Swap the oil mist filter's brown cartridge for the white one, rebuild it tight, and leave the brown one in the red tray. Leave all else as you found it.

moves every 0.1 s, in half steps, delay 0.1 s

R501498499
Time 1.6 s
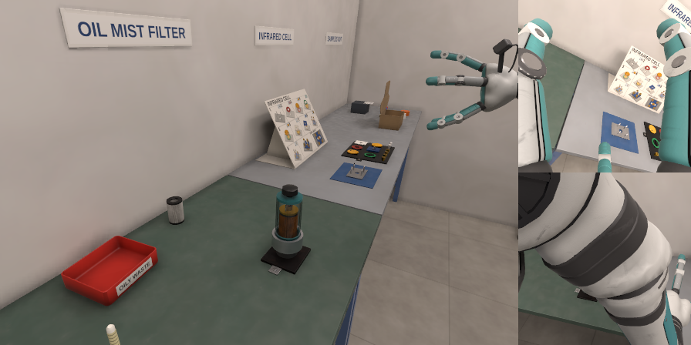C524 R609527437418520554557540572158t500410647i585472647m553573647r447573647l415472647e662423358

B502503500
B509511500
R499500499 B517522500
B525532500
B531540500
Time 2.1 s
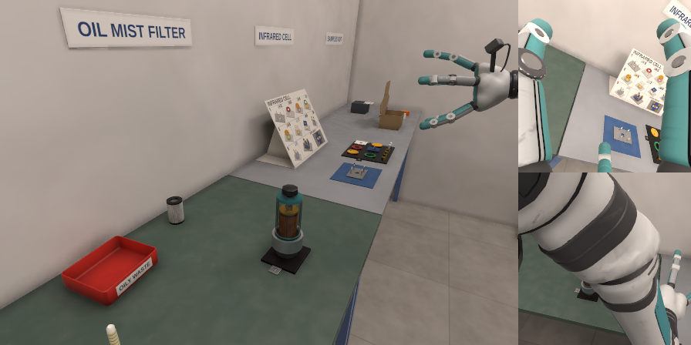C524 R599527436418520554557541572158t500410647i585472647m553573647r447573647l415472647e651423357

B535545500
B536547499
B536547499
B535544500
B531539500
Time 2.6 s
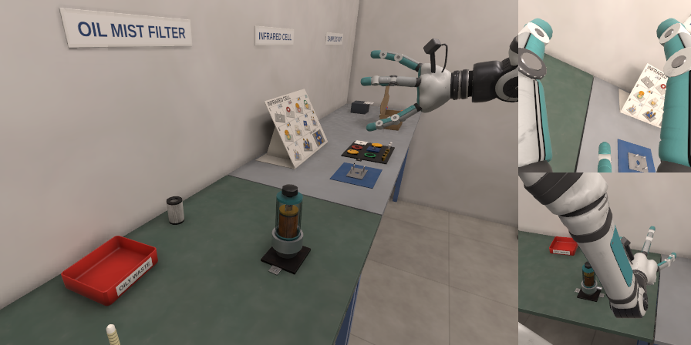C524 R566527434418520554557540572158t500410647i585472647m553573647r447573647l415472647e619423355

B525532500
B518524500
B510513500
hold
hold
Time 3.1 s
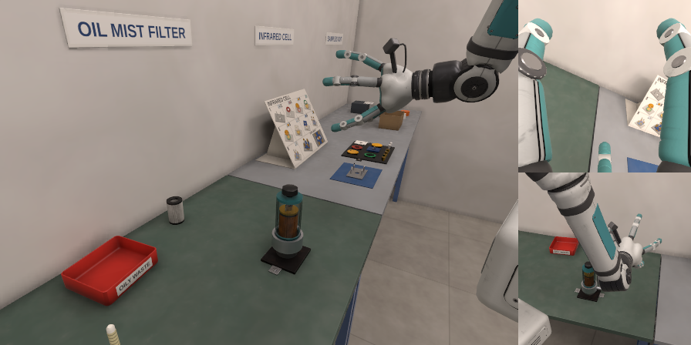C524 R552527433418520554557540571158t500410647i585472647m553573647r447573647l415472647e605423353

hold
hold
hold
hold
hold
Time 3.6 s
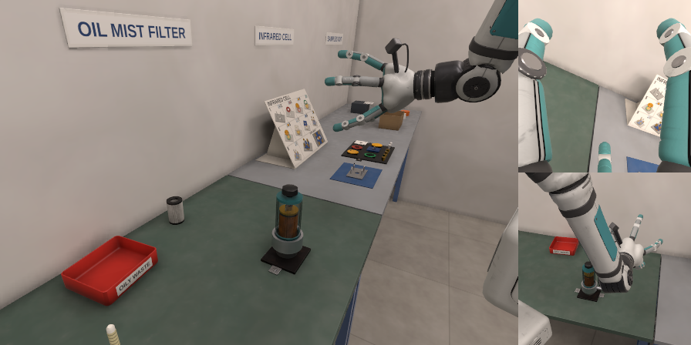C524 R552527433418520554557540571158t500410647i585472647m553573647r447573647l415472647e605423354

hold
R486500482490492502500t500501500i499500500m499499500r501499500l501500500
R470502465480484504500t500505500i495502500m497496500r503496500l505502500
R462504452472480504500t500508500i492503500m495494500r505494500l508503500
R459506441465476503500t500510500i491503500m494492500r506492500l509503500
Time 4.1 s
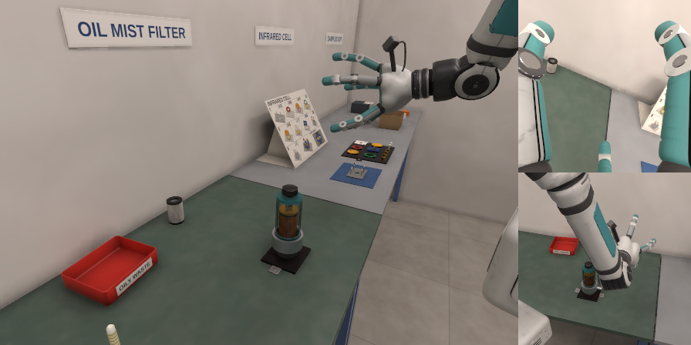C524 R547528426413525543549551570153t500415647i580474647m550568647r450568647l420474647e604423351

R457510428457472499500t500510500i491503500m494492500r506492500l509503500
R458516416450468492500t500507500i491503500m494492500r506492500l509503500
R464520400443468483500t500506500i490503500m494492500r506492500l510503500
R475526391436470472500t500505500i490503500m494491500r506491500l510503500
R491528394437476459500t500506500i490503500m494491500r506491500l510503500
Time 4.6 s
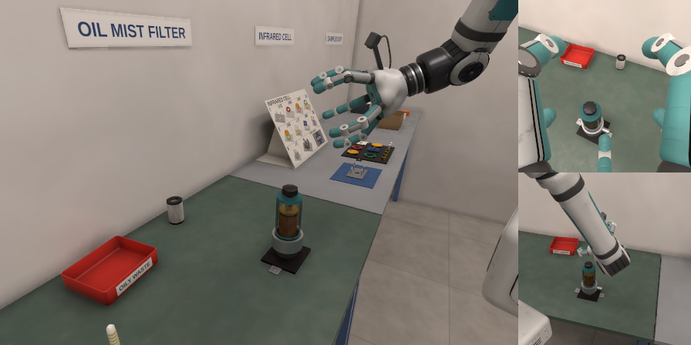C524 R536534400412547500541577549123t500428647i565479647m540556647r460556647l435479647e602420344

R507528403442482450500t500507500i490503500m494491500r506491500l510503500
R522526422453492441500t500508500i490503500m494491500r506491500l510503500
R531520445466500437500t500508500i489504500m493491500r507491500l511504500
R534512466479508437500t500508500i489504500m493491500r507491500l511504500
R533504484490518440500t500508500i489504500m493491500r507491500l511504500
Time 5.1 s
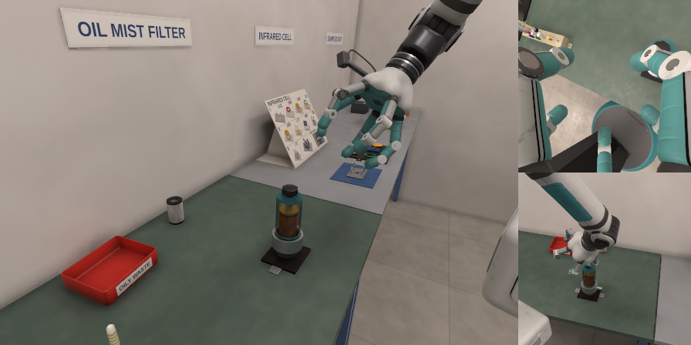C524 R543541381448581472578558522093t500440647i550484647m530542647r469542647l450484647e601417332

R526492502503524443500t500508500i495502500m497496500r503496500l505502500
R515480516513526453500t500509500i495502500m497495500r503495500l505502500
R501470525521530465500t500510500i496501500l504501500
R489460530527532476500t500503499i494502499m496495499r504495499l506502499
R473448530529532489500t500515496i478507493m487482493r513482493l522507493
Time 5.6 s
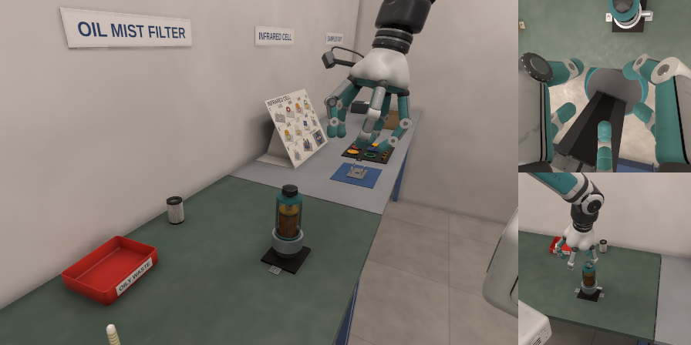C524 R546536386478598495598522503073t500453647i541487647m525535647r475535647l459487647e605416320

R460438526528530499500t500503500i500500499m500500499r500500499l500500499
R451434518527526506500t500506499i496501499m498497499r502497499l504501499
R445432510525524514500t500497502i510496503m506509503r494509503l490496503
R448436504519518517500t500498501
R456446498513512515500
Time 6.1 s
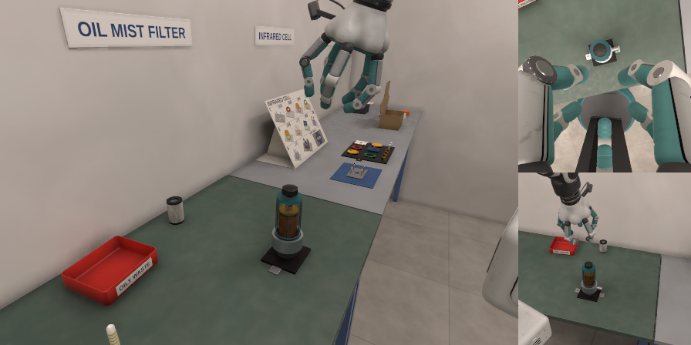C524 R532518391474594524594530486066t500458647i538487646m523533646r476533646l462487646e614417311

R471464496508508512500
hold
R500496500i501500500l499500500
R501500501
hold
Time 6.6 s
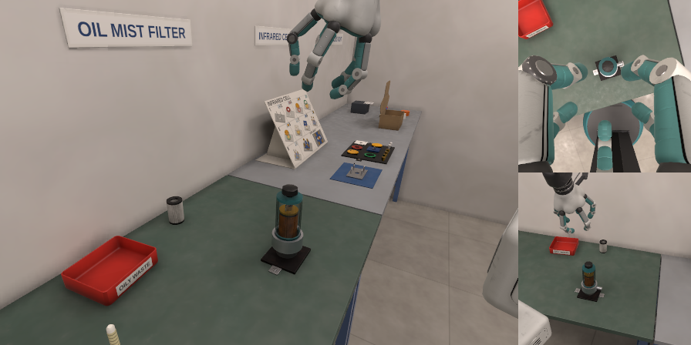C524 R528513390470591528592536484070t500457647i541487647m525535647r475535647l459487647e616417310

hold
hold
R506498503
hold
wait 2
R501502501
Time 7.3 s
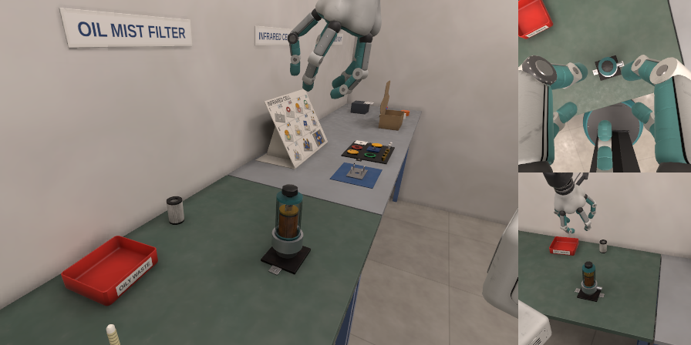C524 R528513390470591528592536484070t500457647i541487647m525535647r475535647l459487647e616417309

R501512501e500512500
R503526500e501528499
R503536500e501538499
R501546501e499540501
R501550501e497542503
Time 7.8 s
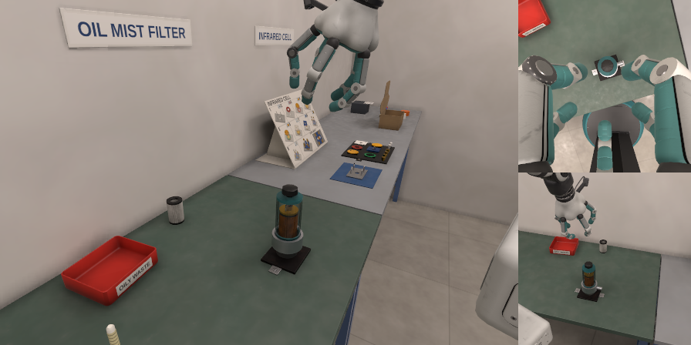C524 R528522390470591528592536484070t500457647i541487647m525535647r475535647l459487647e616424310

R503546500e500542500
R503540500e501542499
R501538501e501542499
R501542501e500542500
R501542501e500542500
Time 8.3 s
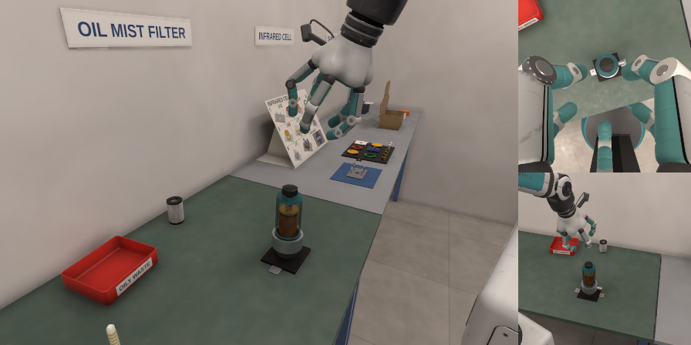C524 R528534390470591528592536484070t500457647i541487647m525535647r475535647l459487647e615436310

R503540500e501542499
R503538500e501542499
R501540501e500542500
R501540501e500542500
R501536501e503542497
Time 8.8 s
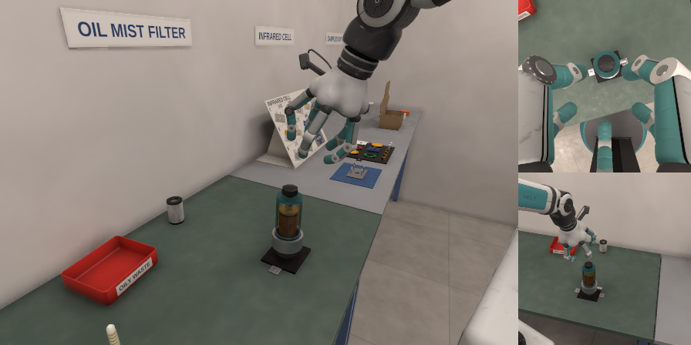C524 R528546390470591528592536484070t500457647i541487647m525535647r475535647l459487647e615448310

R503526500e505540494
R503512500e504524496
hold
hold
hold
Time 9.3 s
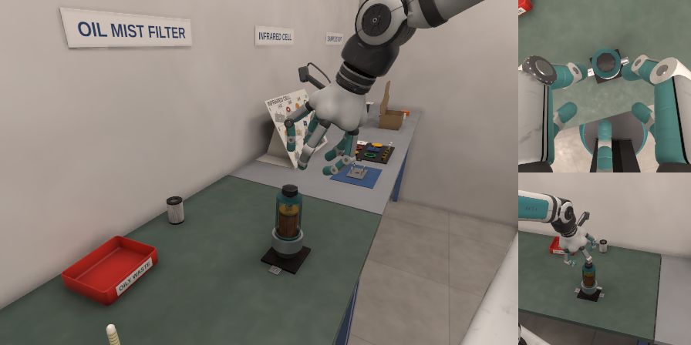C524 R528549390469591528592536484070t500457647i541487647m525535647r475535647l459487647e616454309

hold
R492504512494506497500
R483508522488512495500
R476516529483514490500
R476520529479516484500
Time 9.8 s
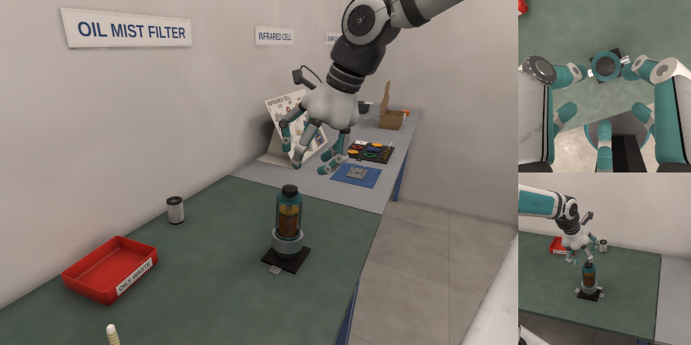C524 R525551394476594522592530475070t500457647i541487647m525535647r475535647l459487647e608452317

R477524525478516483500
R481526521478516483500
R485530519481516483500
R488536516481516483500
R492546512485518487500
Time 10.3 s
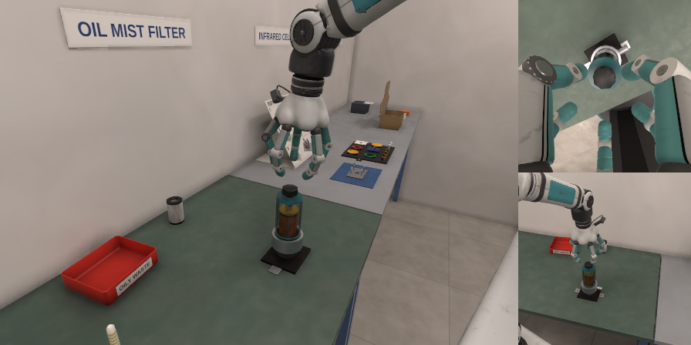C524 R519560399495600505590506456070t500457647i541487647m525535647r475535647l459487647e590455333

R496552507490518491500
R500548503496512496500
R503540500499504499500
R503524500
hold
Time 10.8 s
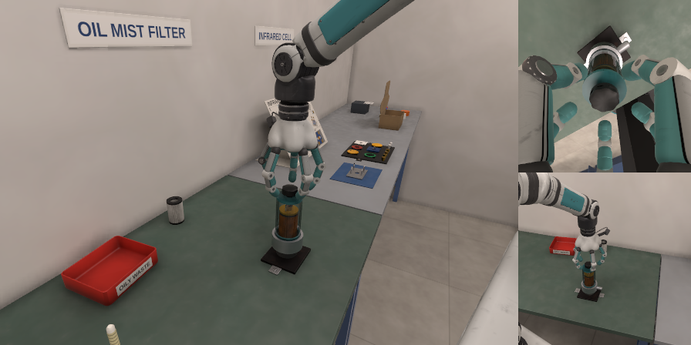C524 R519572400501600500586499448070t500457647i541487647m525535647r475535647l459487647e583458340

R503498500
hold
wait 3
R501496499
hold
hold
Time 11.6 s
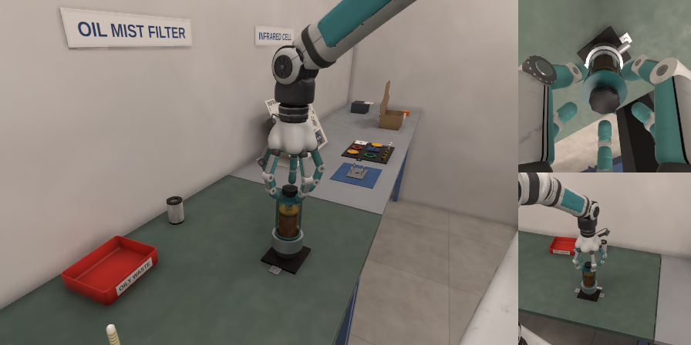C524 R518572400500600500586500448070t500457647i541487647m525535647r475535647l459487647e583458340

hold
R503502500t500504500i497501500m498497500r502497500l503501500
Rt500507500i493502500m496494500r504494500l507502500
R506504500t500510500i490503500m494492500r506492500l510503500
R506504500500498500500t500511500i489504500m494491500r506491500l511504500
Rt500511500i489504500m493490500r507490500l511504500
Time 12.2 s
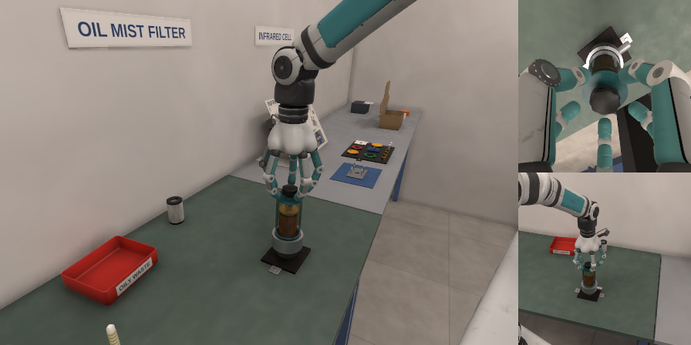C524 R519573400500600500586500449054t500466647i533489647m520529647r480529647l467489647e583458340

Rt500511500i489504500m493490500r507490500l511504500
R503498500501498501500t500504499i495502498m497496498r503496498l505502498
Rt500514493i481506490m488484490r512484490l519506490
R503498500500498500500t500522486i471509480m482475480r519474479l530510479
R501496501499496501500t500523486i471509480m482475480r519474479l531510479
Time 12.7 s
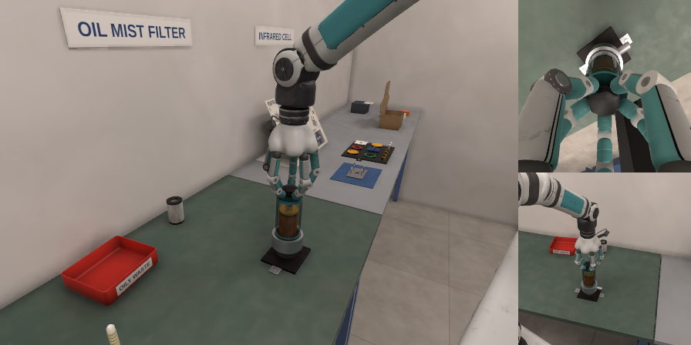C524 R519573400500600500587500450031t500477646i521493645m513519645r486520646l477492646e583458340

R503496500499488501500t500521488i472509482
R503494500500478500500i473509482r519474479l530510480
R503494500500466500500m482476481
R503494500500454500500
R503494500500440500500
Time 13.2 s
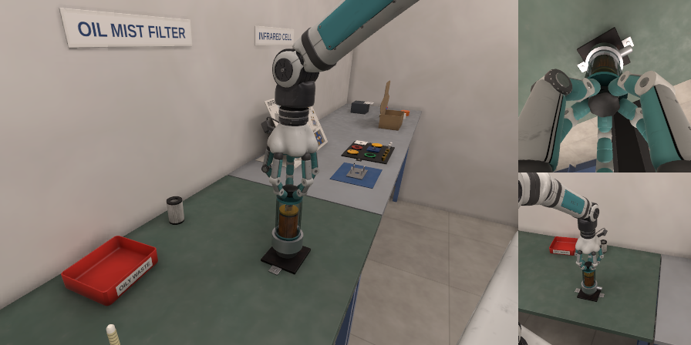C524 R519573400500600500595500470030t500478645i520493645m513518645r486519645l478492645e583458340

R503496500500428500500
R503494500500416500500
R503494500500404500500
R503494500499398501500t500524485i470511478m480473477r521471475l533512476
R504494501499396501500t500527483i466512474m478471473r523468471l536513472
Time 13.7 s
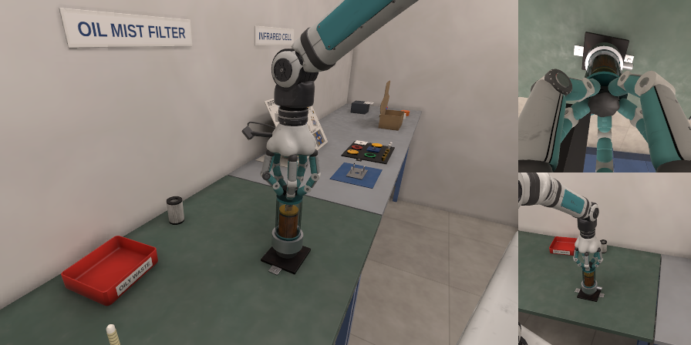C524 R519573400500600500589500546030t500478645i520493644m513518645r486519645l478492645e583458340

R504494501500396500500t500529480i463513470m476468469r525466467l539514467
R504494501501396501500l539515467
R504494501500396500500
R504494501500396500500i464513470
R504494501500396500500
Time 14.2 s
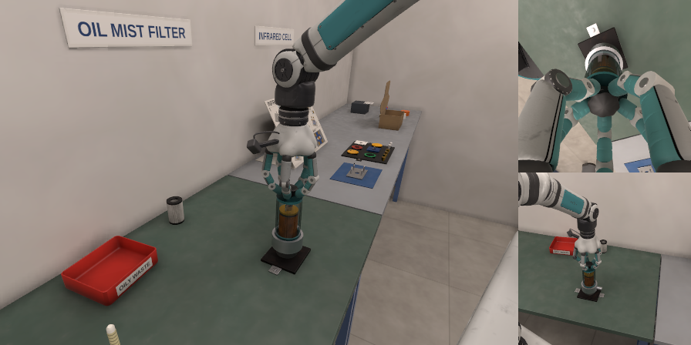C524 R518573400500600500510500600029t500478645i520493644m513517645r486519645l478492645e583458340

R504494504500396500500
R504494504500396500500
R504494504500396500500
R504494504501396501500
R503494503501396501500
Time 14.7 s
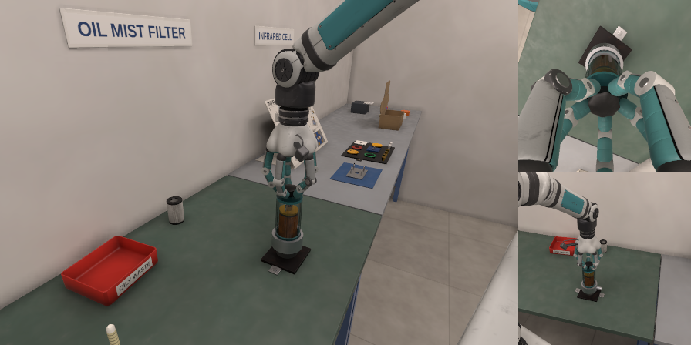C524 R519573399500600500422500563029t500478645i520493644m514517645r487519645l478493645e583458340

R502494504500396500500m475470469r523465467
R502494504500404500500
R502494504501440501500
hold
hold
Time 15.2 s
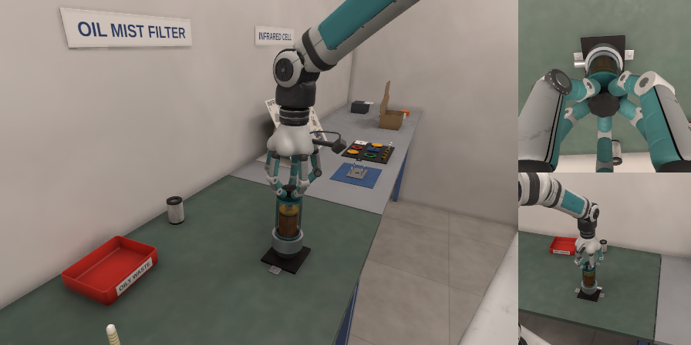C524 R519573399500600499400500491029t500478645i520493644m513518645r486519645l478493645e583458340

hold
Rt500516491i479508487m485483487r514480486l522508486
Rt500501500i499500500m500499500r500499500l501500500
Rt500499500i501500500m500501500r499500500l499500500
R502496504500504500500
R502496504500508500500t500500499i499500499m499500499r500500499
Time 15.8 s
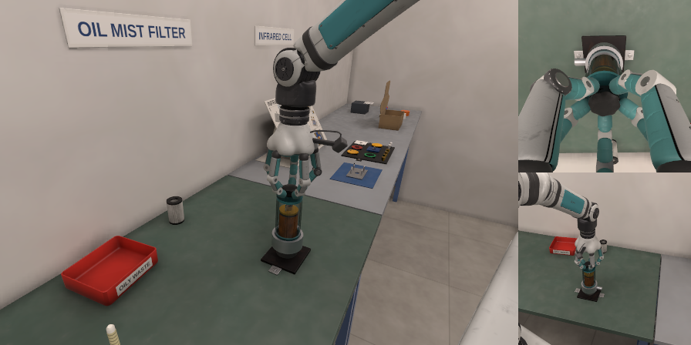C524 R519573400500600500400500492034t500476646i523492646m515519646r485521646l476492646e583458340

R501498501501516501500t500500499i499500499m499500499r500500499l499500499
R501498501501550501500t500498499i501500499m501502499r498503500l497499500
R503498500500586500500t500498499
R503498500500602500500t500498499
R503498500500604500500t500499500i500501499
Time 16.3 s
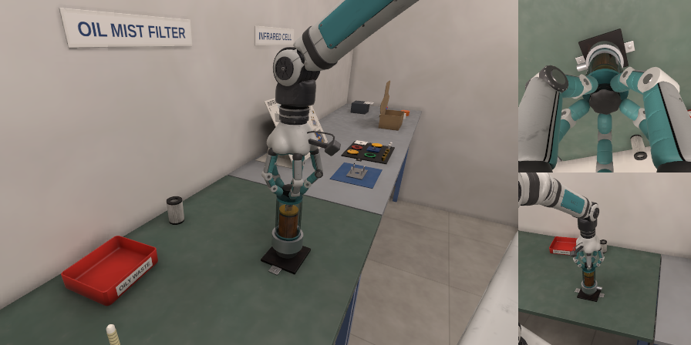C524 R519573400500600500407500538038t500473645i525491645m516521645r484523646l474491645e583458340

R504498498500602500500t500500501
R504498498500602500500
R503498500500602500500t500501500
R503498500500602500500
R503498500500602500500t500499500i501500501m500501501l499500500
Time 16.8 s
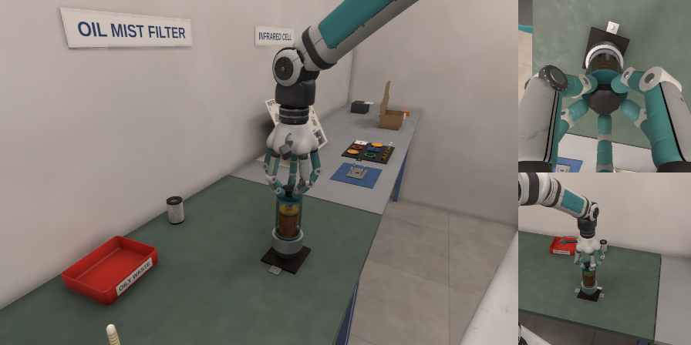C524 R519572400500600500480500598039t500473645i525492644m517522645r483523646l474491646e583458340

R503498500499604501500i502499501
R503498500499604501500t500498501m501502501r499501501
R503498500500602500500t500498501i503499501l498499501
R503498500501602499500t500498501m501502501
R504498498500602500500t500498501i502500501r499501500
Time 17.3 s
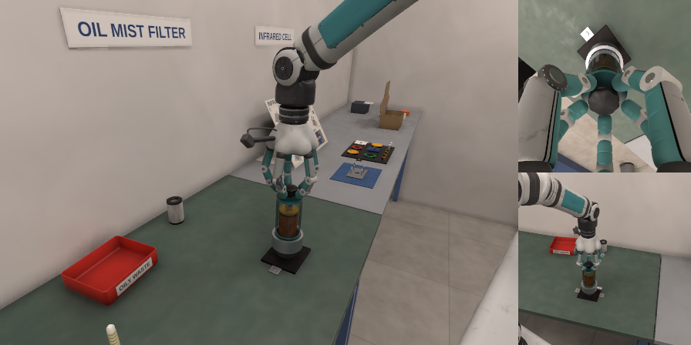C524 R519572400500600500571500571043t500471646i527491646m517524646r483524647l472491646e583458340

R504498498501602501500
R503498500501602501500i501500501l499500500
R503498500500602500500
R503498500500604500500
R503498500500594500500
